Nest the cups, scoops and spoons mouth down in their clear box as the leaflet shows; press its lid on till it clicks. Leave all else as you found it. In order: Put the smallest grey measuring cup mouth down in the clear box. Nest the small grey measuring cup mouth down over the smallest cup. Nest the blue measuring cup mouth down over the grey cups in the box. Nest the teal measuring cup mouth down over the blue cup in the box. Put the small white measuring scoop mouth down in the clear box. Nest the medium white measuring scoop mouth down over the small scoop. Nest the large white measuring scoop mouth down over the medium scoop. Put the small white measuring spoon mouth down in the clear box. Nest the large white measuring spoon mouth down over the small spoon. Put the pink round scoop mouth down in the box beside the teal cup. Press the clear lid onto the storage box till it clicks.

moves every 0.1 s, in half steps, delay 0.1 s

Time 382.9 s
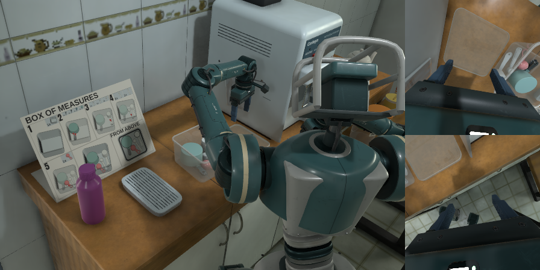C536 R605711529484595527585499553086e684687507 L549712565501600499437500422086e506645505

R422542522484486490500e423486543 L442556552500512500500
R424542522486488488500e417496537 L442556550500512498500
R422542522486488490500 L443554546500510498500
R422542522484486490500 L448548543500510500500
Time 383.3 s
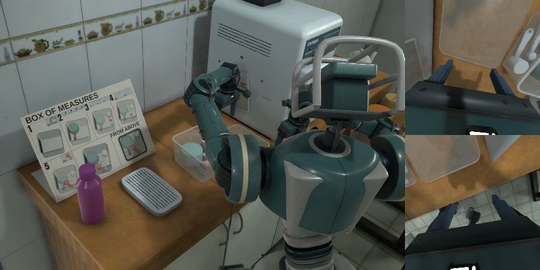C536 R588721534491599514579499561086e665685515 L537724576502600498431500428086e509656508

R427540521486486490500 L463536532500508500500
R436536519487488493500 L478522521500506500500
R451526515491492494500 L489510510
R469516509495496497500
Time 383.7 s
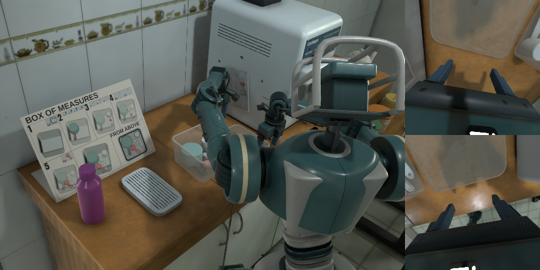C536 R575728537496600504574500567086e651686517 L531729581503600497427500431086e514663510

R484508504498498500500
hold
hold
hold
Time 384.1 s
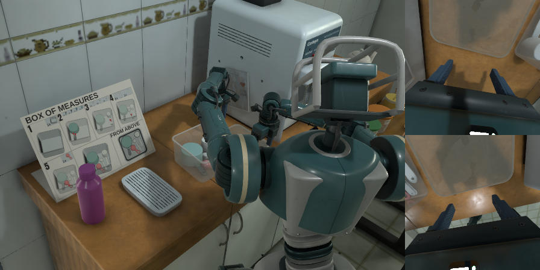C536 R572729538498600503573500569086e645686518 L531729581502600497427500431086e514663510

R498510500500498500500 L502510500
R496522499 L507524498500502500500
R492536498500498500500 L510538494
R490544500500496500500 L510546492500504500500
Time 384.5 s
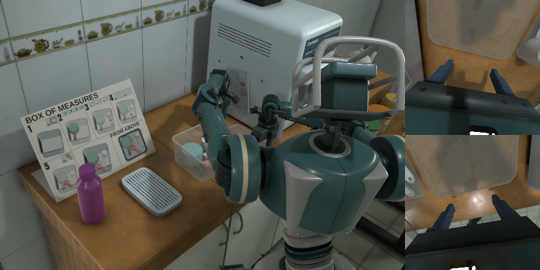C536 R571734538498600503572500569086e645688517 L532734581502600497427500432086e514665510

R489542501 L510542492
R491530504 L510532492
R493518504 L508518494
R497508505 L505508495
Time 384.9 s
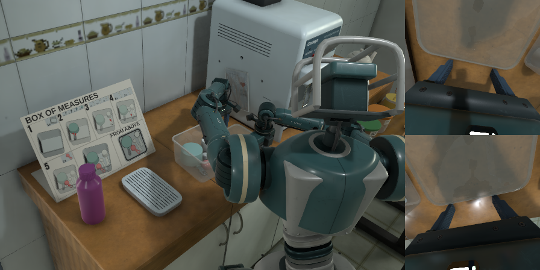C536 R569740538498600502571500570086e643690516 L534741579502600497426500433086e514668510

hold
L500504500500500500500
hold
hold
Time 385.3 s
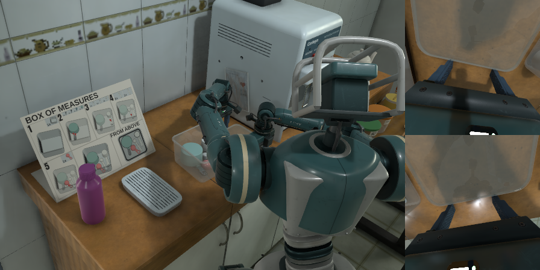C536 R569740538498600502571500571086e642690516 L535741579502600498426500433086e514668510

R494506507 L503502497
R491506510 L506502493
R488506514 L511502490
R488506516 L515502489
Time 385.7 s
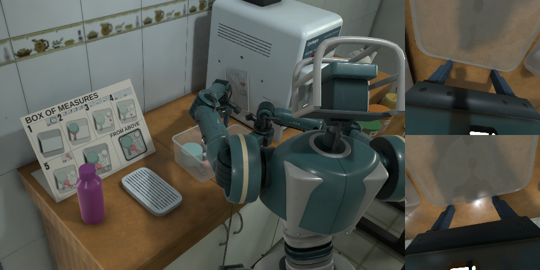C536 R569740539499600501571500571086e641690516 L534741578501600499427500432086e512667509

R487506517 L520504486
R485506517
R485502517 L524502485
R487496519 L526494486
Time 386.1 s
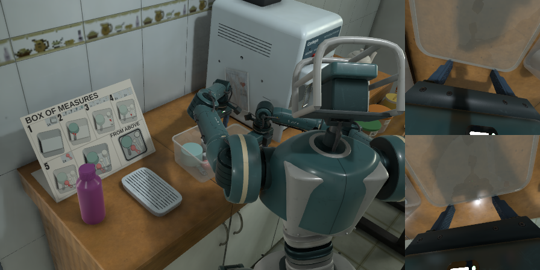C536 R569740539500600500571500571086e640690516 L533741578500600500427500432086e511666509

R489482520 L528484486
R489464520 L531470485
R489444520 L531456483
R489432520 L531446483
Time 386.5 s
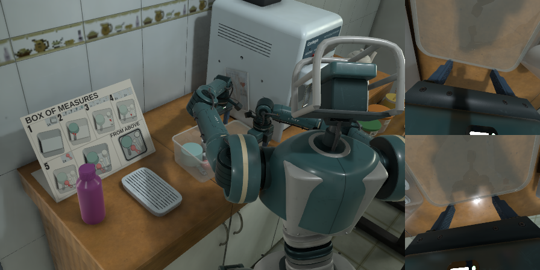C536 R569736540501600500570500571086e640688517 L534735579499600501427500432086e510664509

R487442517 L531454483
R487466517 L531480481
hold
hold
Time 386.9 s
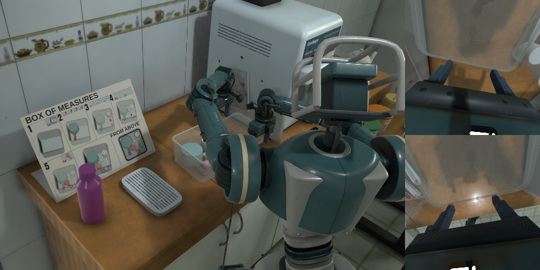C536 R569728540501600500570500571086e640683518 L534727579499600501427500432086e510659508

hold
R485474517 L531488481492506492500
R486444515506504508500 L533458481492508492500
R486422515 L533436481
R486418515 L532430479
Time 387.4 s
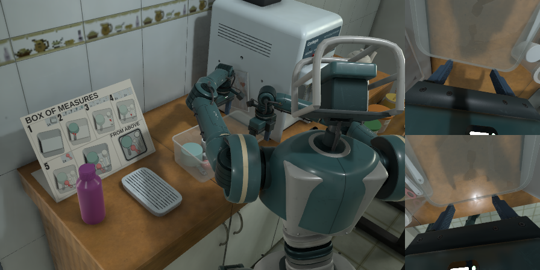C536 R570723540501600499571500571086e640681519 L534722580499600501427500432086e510656508

R485420513 L530430479
R483422510 L529434476
R478430505 L523442473
R471444499 L515454465
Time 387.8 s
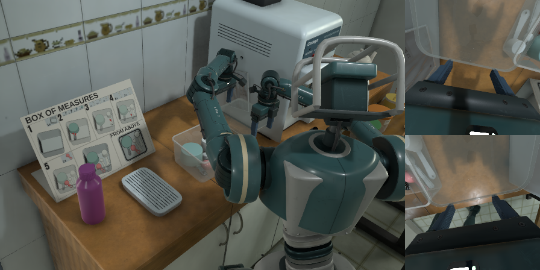C536 R569706539501600500571499570086e638671520 L534705579498600502426500432086e509647506

R465460493506502508500 L508468461
R461474490 L506482460
R465484493 L507492463
R469490499 L511498466
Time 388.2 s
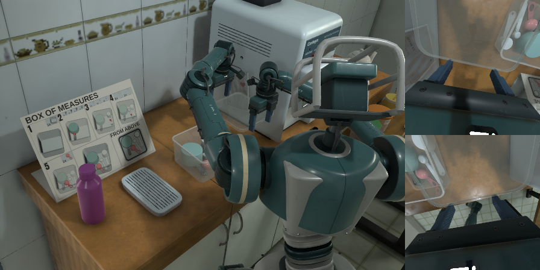C536 R565699535501600500571499570086e635668520 L530699575498600501426500432086e504644504

R476494504 L517500471
L524502479
hold
R486496515 L527504482
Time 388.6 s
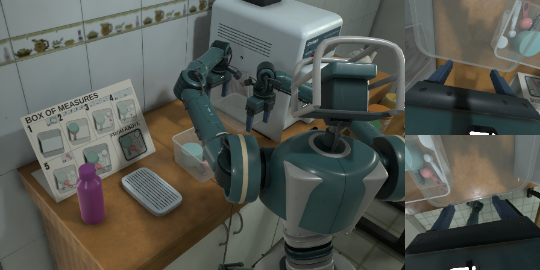C536 R563699533501600500571499570086e633668519 L527698573498600501426500432086e500643502

hold
hold
hold
B498503505
B494509519
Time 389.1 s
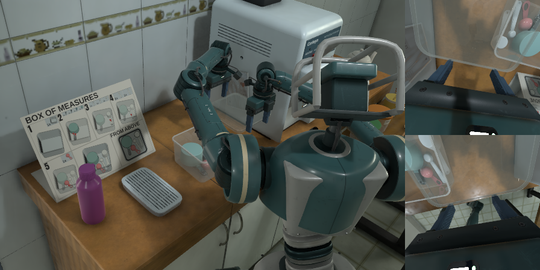C536 R563699532501600500571500570086e632668519 L527698573498600501426500432086e499643501

B488516536
L523502481492506490500 B484520546
B485519544
L531502485 B490513530
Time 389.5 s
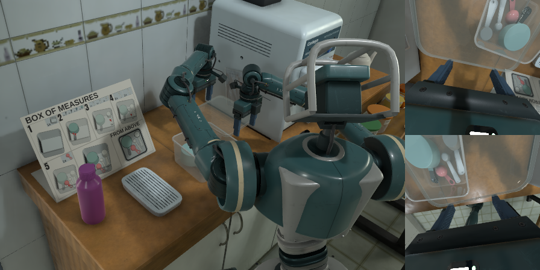C536 R544699523501600500563499577086e613668517 L505698559499600501434500425086e484643483

B496505512
hold
hold
hold
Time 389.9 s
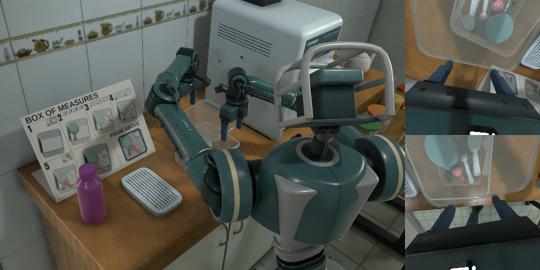C536 R539699519501600500560499580086e610668517 L498698554499600501437500422086e481643480

hold
hold
hold
R482498508504504509500 L529504484
R481500501 L528508480494508490500
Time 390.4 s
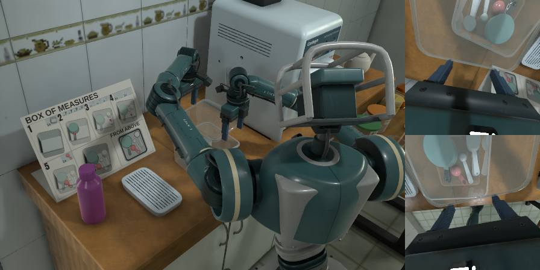C536 R539699519501600500560499580086e610668517 L498698554499600501437500422086e481643480

R476504490506508508500 L527512474494512490500
R470510478506512508500 L527514467494516492500
R464514470504516507500 L524522461492518492500
R463520466504516507500 L525528457492520492500
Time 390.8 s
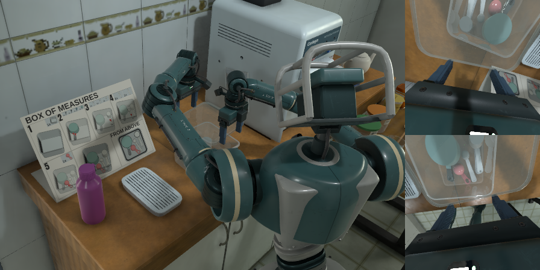C536 R537701514501600500564499577086e608669516 L498700551499600501433500426086e478644477

R465524469506516508500 L525530459492520492500
R469522476506514508500 L522528462492516492500
R476516488506508508500 L522524468492512492500
R482512500507504506500 L523518473491508494500
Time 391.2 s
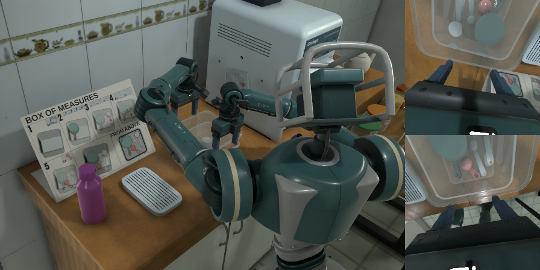C536 R533706505501600500573500569086e604673514 L497705546499600501425500434086e473645474

R485506509 L524512479
L523508481491504494500
R488496516507500506500
hold
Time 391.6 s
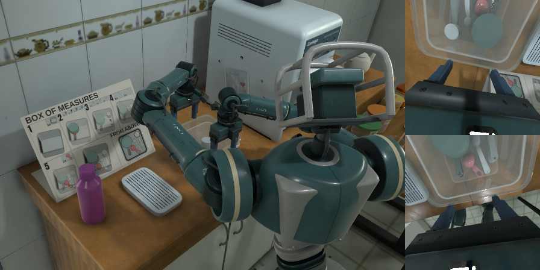C536 R532708502500600500574500567086e603674513 L497707544499600501423500436086e471646473

R487496517
R489500518 L522506485
R491504518 L524512485
R493510519 L528518486
R495516519 L530524487
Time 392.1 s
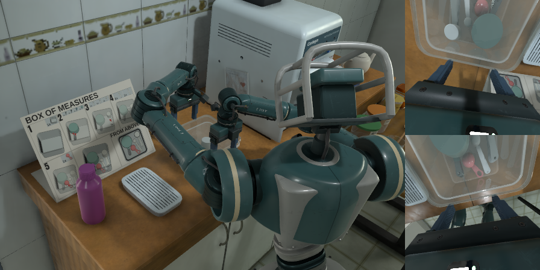C536 R532709502500600500574500567086e604675514 L498709544499600501423500436086e472647473

R493516519 L529524484
R491514518 L527522484
R489510518 L525520483
R489508518 L523518483
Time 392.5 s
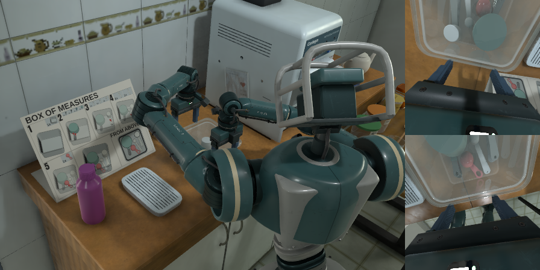C536 R533713503500600500574500567086e605677514 L499713545499600501423500436086e472648474

R489508518 L523516483
R489506518 L523514483
R489508518 L523514483
R489512518 L523516483
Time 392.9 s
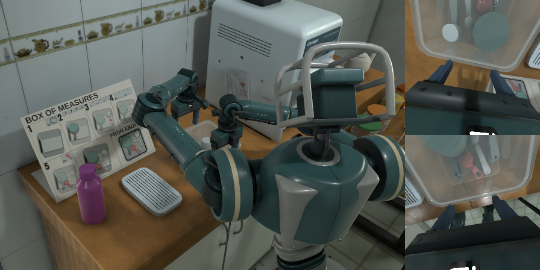C536 R533714503500600500574500567086e605678514 L499715545499600501423500436086e472649474

R489514518 L523516483
R489516518 L523518483
hold
hold
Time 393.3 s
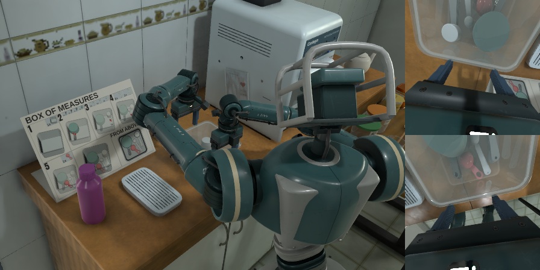C536 R533715503500600501574500567086e605678514 L499715545499600501423500436086e472649474

hold
R492514515 L520514486
R496512509503500505500e511494505 L516512492
R501502502e516476510 L511506499
